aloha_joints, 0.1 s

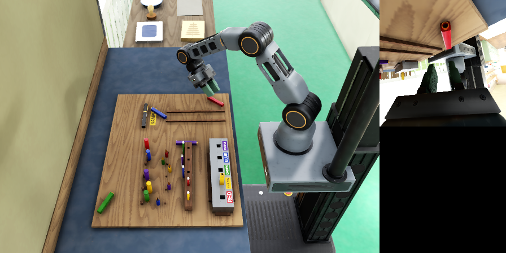R joints 35 38 89 5 100 5, 374 -201 88, -55 48 -68, -66 -75 0, 27. Torso joints 500. Base. Camera 469 936 1088, 0 -68 -73, -100 1 -1
[0.609, 0.657, 1.562, 0.081, 1.742, 0.087, 0.29, 0.500, 0.000, 0.000, 0.000]

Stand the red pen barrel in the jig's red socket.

[0.634, 0.720, 1.504, 0.045, 1.735, 0.051, 0.29, 0.500, 0.000, 0.000, 0.000]
